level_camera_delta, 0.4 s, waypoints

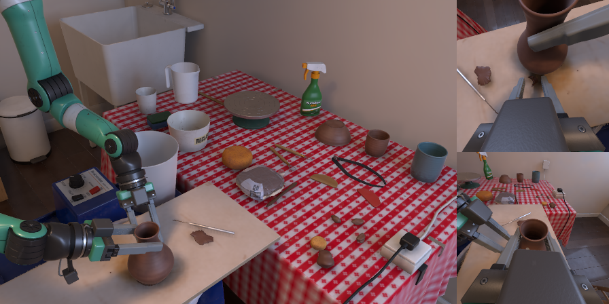R -150 637 611, 79 41 45, 50 0 -87, 46. L -170 717 675, 28 84 -46, -86 1 -51, 35. Base. Camera 799, 1 56 83, 100 -2 0

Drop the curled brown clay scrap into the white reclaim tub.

R500500500500500500498 L503508496502500502500 B500500500
